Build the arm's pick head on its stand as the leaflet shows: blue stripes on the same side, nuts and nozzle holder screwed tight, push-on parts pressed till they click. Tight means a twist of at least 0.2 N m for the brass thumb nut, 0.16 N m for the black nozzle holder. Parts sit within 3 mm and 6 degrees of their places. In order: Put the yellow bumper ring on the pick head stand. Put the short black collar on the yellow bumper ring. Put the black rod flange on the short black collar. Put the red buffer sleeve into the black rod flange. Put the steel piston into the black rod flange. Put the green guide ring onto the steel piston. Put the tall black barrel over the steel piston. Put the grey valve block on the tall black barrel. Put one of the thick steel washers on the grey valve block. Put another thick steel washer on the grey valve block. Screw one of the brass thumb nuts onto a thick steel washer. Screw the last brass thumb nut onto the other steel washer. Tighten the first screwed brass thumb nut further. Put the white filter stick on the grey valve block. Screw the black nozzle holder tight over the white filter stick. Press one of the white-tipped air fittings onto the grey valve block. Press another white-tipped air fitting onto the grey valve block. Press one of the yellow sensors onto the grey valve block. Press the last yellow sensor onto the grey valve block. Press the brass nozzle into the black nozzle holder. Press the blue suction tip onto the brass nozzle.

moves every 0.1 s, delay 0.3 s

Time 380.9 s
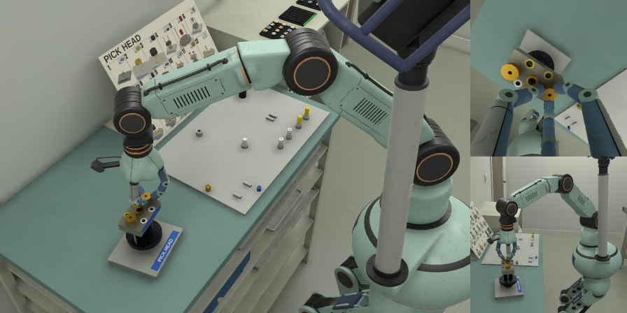C545 R452721437500600500534500594017t500484646i517508646m487508645e537637451

Rt502515492
Rt502515492
Rt502515492
Rt502515492
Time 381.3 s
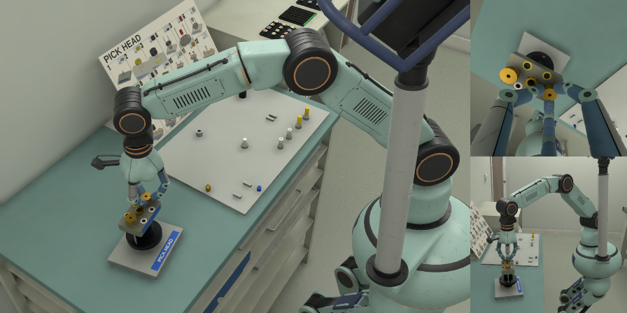C545 R452721437500600500539500592018t500484646i517508646m487509645e536637451

Rt502512494i478493488m512490492
Rt501504498i492499497m504496498
Rt500499500i501501500m499500500
Rt500497500i502502500m497501500
Rt500497500i502502500m497501500
hold
R500501500i500501500
hold
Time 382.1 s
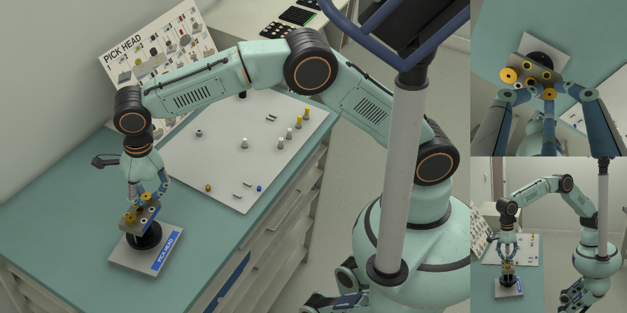C545 R452721437500600500540500592023t500480646i519508647m485510646e537637451

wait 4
R500501500
hold
hold
hold
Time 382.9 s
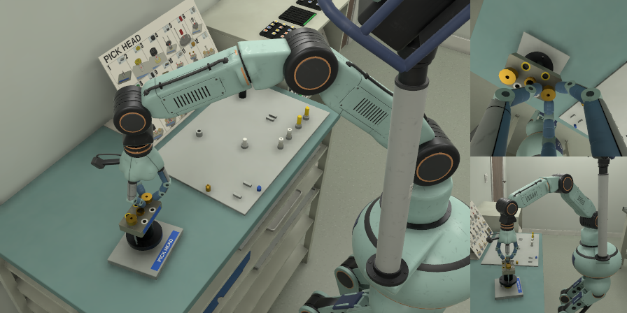C545 R452721437500600500540500592026t500479646i520510647m483510646e536637451

R500500500500499500500t500499500i501500500m499501500
R500500500500497500500
R500499500500489500500
R500499500500479500500t500499500i500501500m498501500
R500499500500466500500t500499500
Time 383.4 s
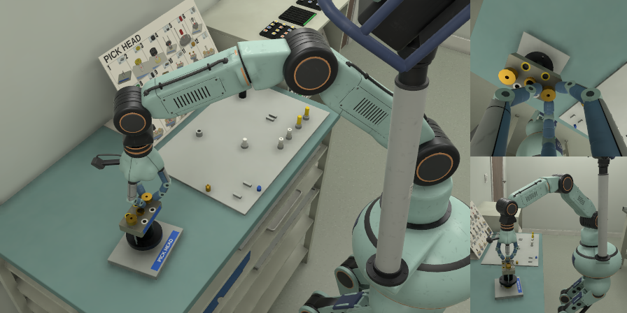C545 R452721437500600500539500592026t500479646i520510647m483510646e536637451

R500499500500455501500i500502500m498501501
R500500500500449501500t500499501
R500500500500449500500t500499500i500501500
R500501500500449500500t500499500
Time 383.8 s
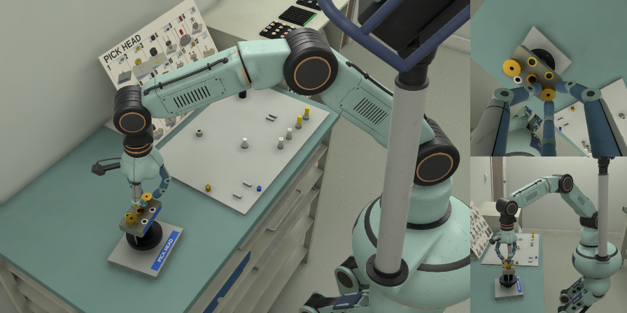C545 R452721437500600500509500600029t500478646i521510647m482511646e536637451

R500501500500452500500
R500501500500469500500
hold
hold
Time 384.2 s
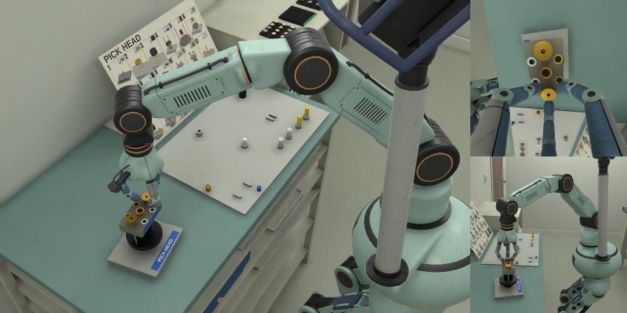C545 R452721437499600499430500572031t500477646i520512647m480512647e537637451

hold
hold
Rt500505500i495497500m505497500
hold
Rt500505500i495497500m505496500
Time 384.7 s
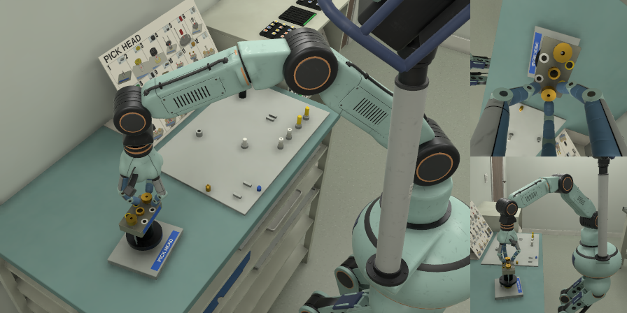C545 R452721437500600499419500559031t500476646i520512647m480512647e536637451

Rt500505500i496498500m504497500
Rt500504498i493496496m507496496
Rt500509495i487493492m513493492
Rt500511494i484491490m515491490
Rt500512494i484491491m516491491
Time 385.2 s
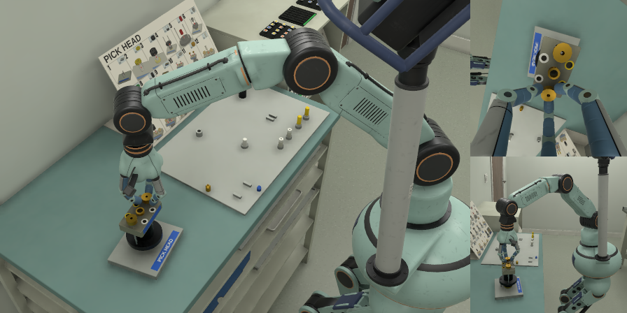C545 R452721437500600499419500559021t500482647i516509648m485509648e536637451

R500499500500501500500t500512494i484490491m516490491
R500499500500503500500t500513494i483490490m517490490
R500499500500505500500
R501499500500505500500t500513493i482490489m517489489
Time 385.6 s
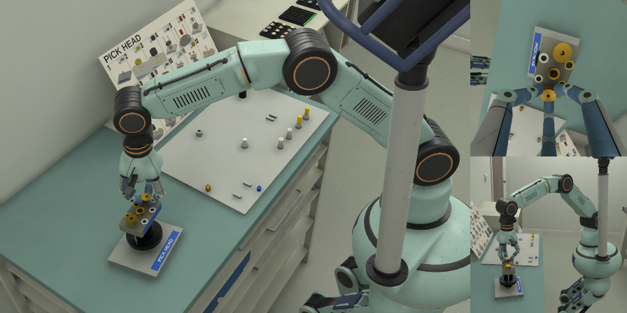C545 R452722437500600499419500559018t500483646i515509646m486509646e536637451

R501499500500505500500t500514493m517489489
R500499500500505500500i481490489m518488489
R500499500500506500500
R500499500500506500500
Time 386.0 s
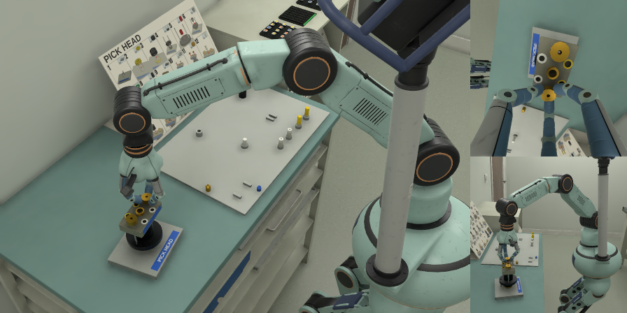C545 R452722437500600499423500564018t500483646i515508646m486509646e536637451

R500499500500506500500m516487489
R500499500500505500500t500515492i479489487m517486488
R500499500500505500500t500516491i477489486m518485487
R500499500500506500500
